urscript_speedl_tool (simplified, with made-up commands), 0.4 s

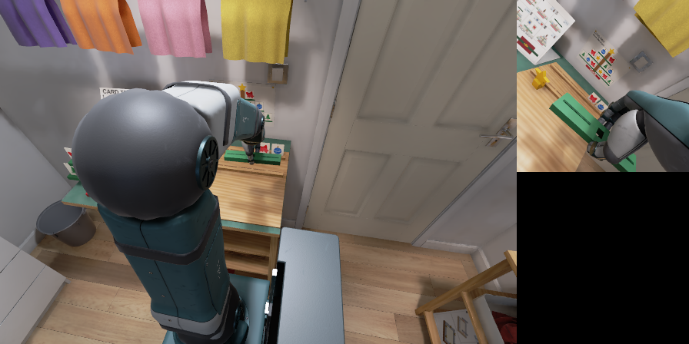R -18 518 552, 3 100 -1, 15 1 99, 29, tips 15 25 124, 21 68 125, 4 69 125. Base. Head -80 47. Camera 1650, 0 73 68, 100 0 0

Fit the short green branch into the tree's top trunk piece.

speedl(in_tool([0.000, 0.000, 0.000, 0.00, 0.00, 0.00]), a=5)
rq_move(218)
set_thumb([0.000, 0.000, 0.000])
set_index([0.000, 0.000, 0.000])
set_middle([0.000, 0.000, 0.000])
set_base([0.164, 0.000, -0.005])
set_head([0.00, 0.00])
